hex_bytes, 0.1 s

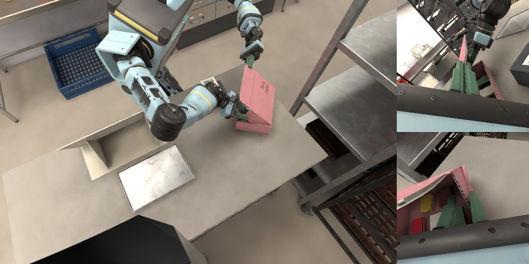R 197 899 570, 81 55 -20, -31 10 -95, 24. L 217 811 782, -22 0 -98, -60 79 13, 2. Base. Camera 1010, -2 88 47, 100 2 0

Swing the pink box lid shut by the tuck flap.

7F582479580D7EE7B0C84800800800800800800FFF800800800
